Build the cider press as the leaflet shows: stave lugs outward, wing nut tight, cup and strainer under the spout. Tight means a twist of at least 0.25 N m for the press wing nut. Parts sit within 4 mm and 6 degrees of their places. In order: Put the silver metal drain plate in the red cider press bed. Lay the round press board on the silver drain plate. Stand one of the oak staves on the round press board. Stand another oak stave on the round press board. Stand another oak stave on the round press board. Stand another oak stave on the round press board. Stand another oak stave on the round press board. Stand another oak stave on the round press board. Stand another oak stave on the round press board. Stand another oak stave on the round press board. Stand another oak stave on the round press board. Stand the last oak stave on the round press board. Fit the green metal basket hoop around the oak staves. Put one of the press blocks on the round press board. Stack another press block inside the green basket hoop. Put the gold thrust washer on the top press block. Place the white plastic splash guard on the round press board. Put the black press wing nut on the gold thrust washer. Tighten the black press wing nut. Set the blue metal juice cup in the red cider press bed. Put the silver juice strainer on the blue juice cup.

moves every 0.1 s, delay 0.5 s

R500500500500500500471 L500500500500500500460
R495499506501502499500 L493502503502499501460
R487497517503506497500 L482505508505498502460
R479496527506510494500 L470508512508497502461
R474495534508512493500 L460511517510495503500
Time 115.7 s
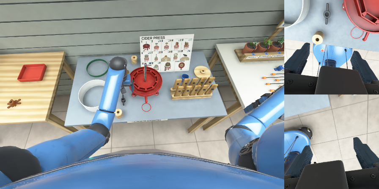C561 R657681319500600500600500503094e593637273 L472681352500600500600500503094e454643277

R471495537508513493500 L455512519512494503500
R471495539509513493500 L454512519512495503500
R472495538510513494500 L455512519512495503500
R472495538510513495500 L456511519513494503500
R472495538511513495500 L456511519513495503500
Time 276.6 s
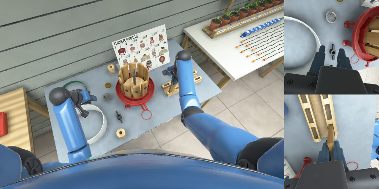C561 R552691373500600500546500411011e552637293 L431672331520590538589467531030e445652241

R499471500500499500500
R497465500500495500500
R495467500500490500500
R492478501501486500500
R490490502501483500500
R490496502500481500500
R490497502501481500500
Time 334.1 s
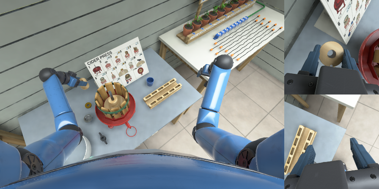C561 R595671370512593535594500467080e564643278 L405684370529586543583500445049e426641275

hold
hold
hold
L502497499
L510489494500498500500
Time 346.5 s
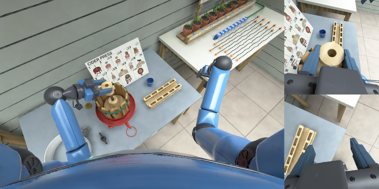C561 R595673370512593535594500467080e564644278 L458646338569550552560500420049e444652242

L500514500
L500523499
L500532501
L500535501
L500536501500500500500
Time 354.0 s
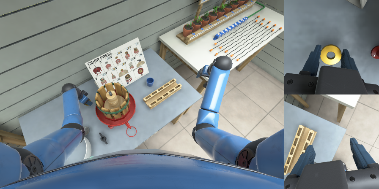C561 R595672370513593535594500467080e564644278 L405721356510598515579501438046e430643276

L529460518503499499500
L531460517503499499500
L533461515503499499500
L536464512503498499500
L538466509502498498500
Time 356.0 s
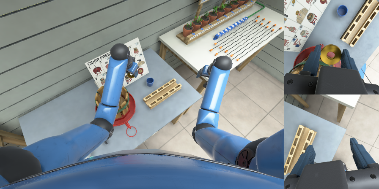C561 R595673370513593535594500467080e564644278 L490656365514595529587503450046e460640282

hold
hold
hold
hold
L500499500
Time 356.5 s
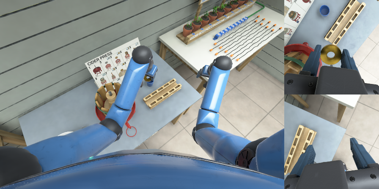C561 R595673370512593535594500467080e564644278 L509652357514595528588500453046e467639281

hold
L500498500
hold
hold
hold
B499499503
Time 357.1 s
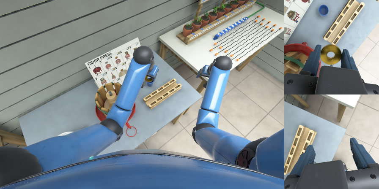C561 R595673370512593535594500467080e564644278 L509652357515595528588500453046e468639281

B497497512
B493494525
B489491538
B486488550
B484486559
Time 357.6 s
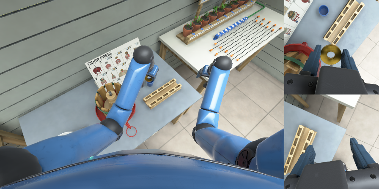C561 R595673370512593535594500467080e564644277 L509652357515595528588500453046e468639281

B482484566
B481483572
B481482574
B481482574
B481482571
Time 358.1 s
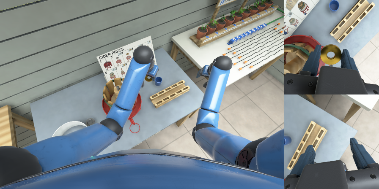C561 R595673370512593535594500467080e564644278 L509652357515595528588500453046e468639281

B482484566
B484486557
B487489548
B490492537
B494495524
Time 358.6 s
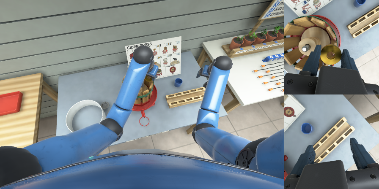C561 R595673370513593535594500467080e564644278 L509652357515595528588500453046e468639281

hold
hold
hold
hold
hold
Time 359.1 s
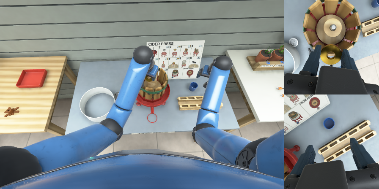C561 R595672370513593535594500467080e564644278 L509652357515595528588500453046e468639282

L505499507498500501500
L511500517495500503500
L517501526493500504500
L519502530493500504500
L515508524494501503500
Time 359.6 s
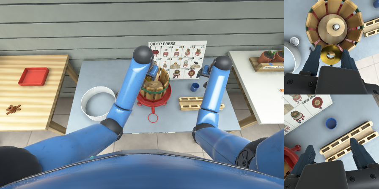C561 R595673370512593535594500467080e564644277 L509652357515595528588500453046e468639281

L508513513
L503509504499500500500
hold
L499499499
hold
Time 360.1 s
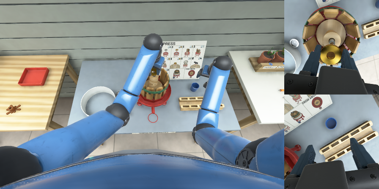C561 R595673370512593535594500467080e564644277 L517654369508598516588500453046e475626295

hold
hold
L500500500
hold
hold
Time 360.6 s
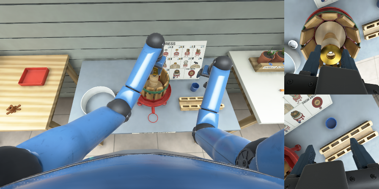C561 R595672370513593535594500467080e564644278 L518657371508598515588500453046e476625296

L500508500
L500517500
L500520500
L500518500501500500500
L500511500
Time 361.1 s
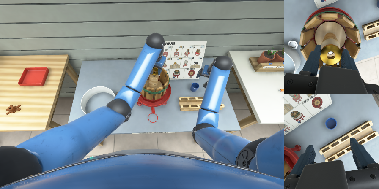C561 R595673370512593535594500467080e564644278 L518657371508598515588500453046e476625296

hold
hold
hold
hold
L500500500500500500513
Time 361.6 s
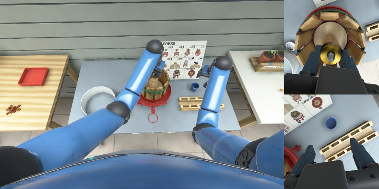C561 R595673370512593535594500467080e564644277 L518666371508598516588500453046e475628294

hold
L499499499
hold
hold
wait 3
L499486498
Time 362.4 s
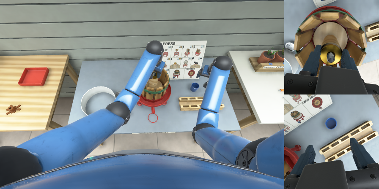C561 R595673370512593535594500467080e564644278 L518666371508598516588500453059e475628294

L495473494500499500471
L482474487503495498500
L468484479505491496500
L458496477504488495500
L453506479503487495500
L452515483500488497500
L452520485497488498500
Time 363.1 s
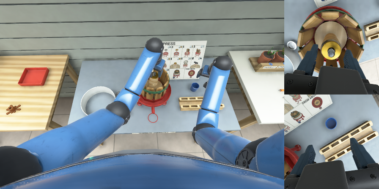C561 R595673370512593535594500467080e564644277 L516659369509598517589500454059e473630292

L452522487496488498500
L452523488496488499500
L453524489496489500500
L453524489495489500500
L453524489495489500500
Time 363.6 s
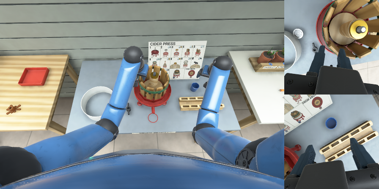C561 R595672370512593535594500467080e564644278 L495659360512596525596495472030e462641280

L453525490495489500500
L453525491495489501500
L453525491495488501500
L454525490495488501500
L454524489495489502500
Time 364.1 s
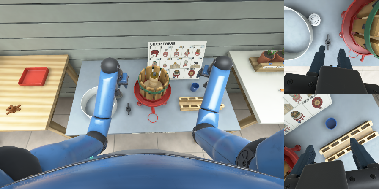C561 R595672370512593535594500467080e564644278 L466673352509598518600491496030e449647268

L453524489496489502500
L453524489496489501500
L453523489496489501500
L453523489496488502500
L453523488496488502500
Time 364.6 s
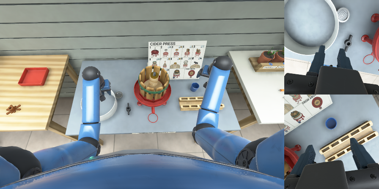C561 R595673370512593535594500467080e564644278 L440687347505599510598493519030e443649263

L454521487497488502500
L460517488498490502500
L469513491499492502500
L483506495
L495501498
